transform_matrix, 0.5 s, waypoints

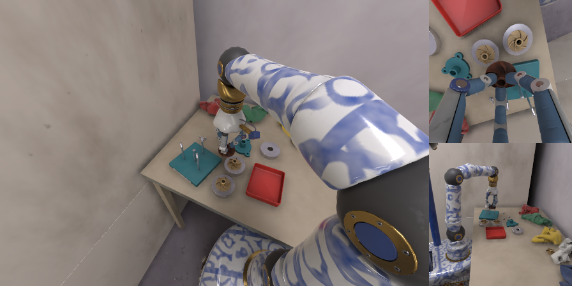R 369 173 168, 1 1 -100, -30 95 1, 15, tips 0 -15 146, 15 9 146, -12 7 146. Base. Camera 19 163 553, 67 10 -73, 15 -99 0
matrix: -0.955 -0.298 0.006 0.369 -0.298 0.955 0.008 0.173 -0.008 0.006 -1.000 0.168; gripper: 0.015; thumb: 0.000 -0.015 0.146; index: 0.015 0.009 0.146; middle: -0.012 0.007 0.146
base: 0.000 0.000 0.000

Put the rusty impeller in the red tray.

matrix: -0.955 -0.298 0.005 0.342 -0.298 0.955 0.001 0.044 -0.005 0.000 -1.000 0.087; gripper: 0.000; thumb: 0.000 -0.003 0.140; index: -0.001 0.000 0.137; middle: 0.002 -0.001 0.138
